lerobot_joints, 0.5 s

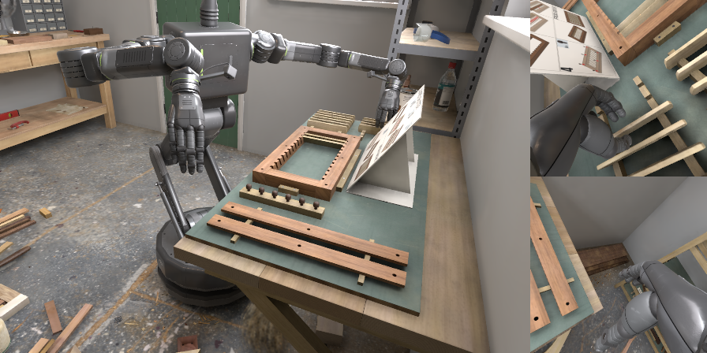R joints 97 54 -81 92 -121 82 -118, 591 -334 986, 0 0 -100, 91 -41 0, 96, tips 15 -12 123, 21 106 124, 4 106 125, -13 107 122, -28 104 102. L joints 56 79 -51 60 112 -83 -83, 405 596 852, -7 12 -99, -51 85 14, 29, tips 15 -25 125, 23 -68 125, 6 -69 125, -10 -41 66, -22 -40 59. Torso joints 241. Base. Camera 1270 -648 1333, -70 53 -47, 58 81 5
{"right_j1.pos": 97.1, "right_j2.pos": 54.0, "right_j3.pos": -81.4, "right_j4.pos": 92.5, "right_j5.pos": -120.9, "right_j6.pos": 82.5, "right_j7.pos": -117.9, "right_grip.pos": 100, "right_thumb_x.pos": 14.9, "right_thumb_y.pos": -12.1, "right_thumb_z.pos": 123.1, "right_index_x.pos": 21.1, "right_index_y.pos": 105.7, "right_index_z.pos": 124.2, "right_middle_x.pos": 3.9, "right_middle_y.pos": 106.3, "right_middle_z.pos": 125.3, "right_ring_x.pos": -12.5, "right_ring_y.pos": 106.7, "right_ring_z.pos": 121.6, "right_little_x.pos": -28.2, "right_little_y.pos": 104.4, "right_little_z.pos": 102.2, "left_j1.pos": 56.1, "left_j2.pos": 79.0, "left_j3.pos": -50.8, "left_j4.pos": 60.3, "left_j5.pos": 112.4, "left_j6.pos": -82.9, "left_j7.pos": -82.6, "left_grip.pos": 30, "left_thumb_x.pos": 14.8, "left_thumb_y.pos": -24.8, "left_thumb_z.pos": 124.6, "left_index_x.pos": 23.5, "left_index_y.pos": -68.2, "left_index_z.pos": 124.9, "left_middle_x.pos": 5.9, "left_middle_y.pos": -68.6, "left_middle_z.pos": 124.9, "left_ring_x.pos": -9.9, "left_ring_y.pos": -40.7, "left_ring_z.pos": 66.2, "left_little_x.pos": -21.6, "left_little_y.pos": -39.5, "left_little_z.pos": 59.2, "t1.pos": 240.6, "forward.pos": 0.0, "left.pos": 0.0, "turn_left.pos": 0.0}

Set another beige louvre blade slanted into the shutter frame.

{"right_j1.pos": 97.1, "right_j2.pos": 54.0, "right_j3.pos": -81.4, "right_j4.pos": 92.5, "right_j5.pos": -120.9, "right_j6.pos": 82.5, "right_j7.pos": -118.0, "right_grip.pos": 100, "right_thumb_x.pos": 14.9, "right_thumb_y.pos": -12.0, "right_thumb_z.pos": 123.1, "right_index_x.pos": 21.1, "right_index_y.pos": 105.6, "right_index_z.pos": 124.2, "right_middle_x.pos": 3.9, "right_middle_y.pos": 106.3, "right_middle_z.pos": 125.3, "right_ring_x.pos": -12.6, "right_ring_y.pos": 106.7, "right_ring_z.pos": 121.6, "right_little_x.pos": -28.2, "right_little_y.pos": 104.3, "right_little_z.pos": 102.2, "left_j1.pos": 53.3, "left_j2.pos": 77.9, "left_j3.pos": -51.2, "left_j4.pos": 59.0, "left_j5.pos": 113.4, "left_j6.pos": -80.2, "left_j7.pos": -84.7, "left_grip.pos": 10, "left_thumb_x.pos": 14.9, "left_thumb_y.pos": -35.3, "left_thumb_z.pos": 124.7, "left_index_x.pos": 23.5, "left_index_y.pos": -59.3, "left_index_z.pos": 125.8, "left_middle_x.pos": 5.9, "left_middle_y.pos": -58.6, "left_middle_z.pos": 125.8, "left_ring_x.pos": -9.9, "left_ring_y.pos": -40.7, "left_ring_z.pos": 65.8, "left_little_x.pos": -21.4, "left_little_y.pos": -39.5, "left_little_z.pos": 58.9, "t1.pos": 240.6, "forward.pos": 0.0, "left.pos": 0.0, "turn_left.pos": 0.0}
